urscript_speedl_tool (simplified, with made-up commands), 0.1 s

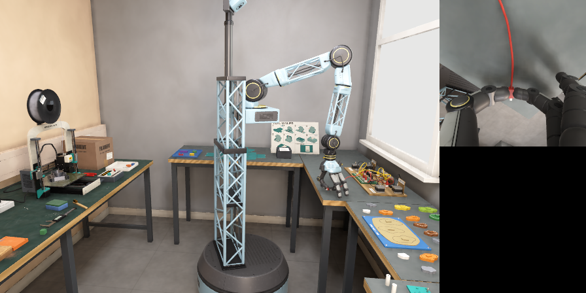R 630 613 1642, 3 100 -5, 51 -6 -86, 4, tips 0 -18 157, 30 94 176, 0 10 160, -30 96 176. Base. Camera 635, 0 21 98, 100 0 0

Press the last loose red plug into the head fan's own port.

speedl(in_tool([0.002, -0.002, 0.061, 0.00, 0.00, 0.00]), a=5)
rq_move(255)
set_thumb([0.000, 0.000, 0.000])
set_index([0.000, 0.000, 0.000])
set_middle([0.000, 0.016, 0.007])
set_ring([0.000, 0.000, 0.000])
set_base([0.000, 0.000, 0.00])
